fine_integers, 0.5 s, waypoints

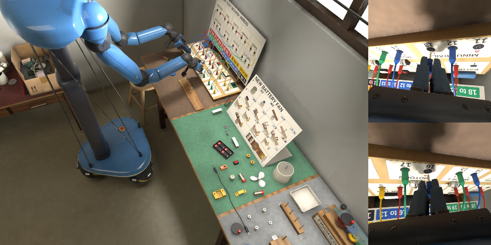R 680 -36 70, 58 28 -77, -44 90 0, 10. L 681 172 69, 57 -28 -77, 44 90 0, 10. Base. Camera 37 -1303 1339, 23 56 -80, 92 -38 0
68041,-3563,7032,-5502,23923,1990,1031,68129,17160,6865,5549,23928,-2036,1031,0,0,0

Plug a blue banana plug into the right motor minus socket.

67976,-3563,6128,-5511,23928,1986,31,68088,17170,6155,5558,23928,-2037,31,6,-8,-1
